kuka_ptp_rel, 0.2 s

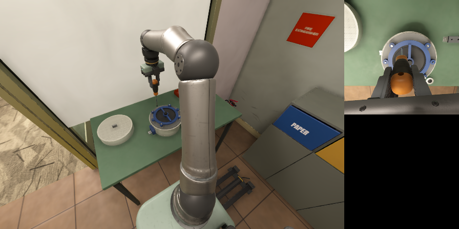R joints 29 26 25 80 -11 77 -9, 577 -112 321, 0 0 -100, 9 -100 0, 31. Torso joints 511. Base. Camera 1 110 723, 59 -34 -73, -50 -86 0

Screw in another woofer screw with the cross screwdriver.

PTP_REL {A1 1.85, A2 0.27, A3 4.46, A4 0.86, A5 -1.96, A6 -0.20, A7 -20.90}
GRIP(21.5)
